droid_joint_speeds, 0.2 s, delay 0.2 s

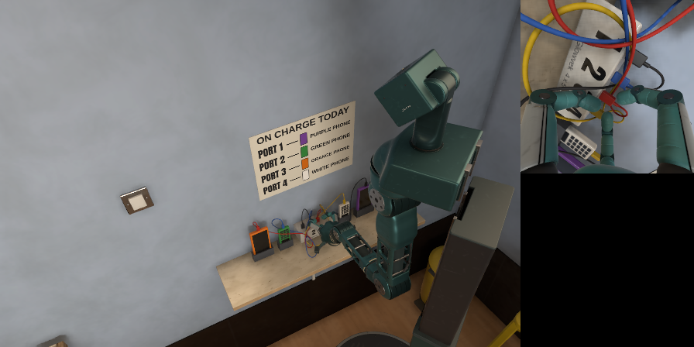R joints 31 -13 102 -1 -57 1, 427 -217 75, 80 -51 -31, 26 -16 95, 27, tips 0 -19 126, 21 12 137, -20 12 136. Torso joints 817. Base. Camera -116 713 1285, 51 -57 -65, -81 -58 -12

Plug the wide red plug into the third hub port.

[-0.01, -0.30, 0.60, 0.01, -0.06, 0.01, 0.70, 0.000, -0.020, 0.019, 0.000, 0.000, 0.000, 0.000, 0.000, 0.000, 0.001, 0.000, 0.000, 0.00]
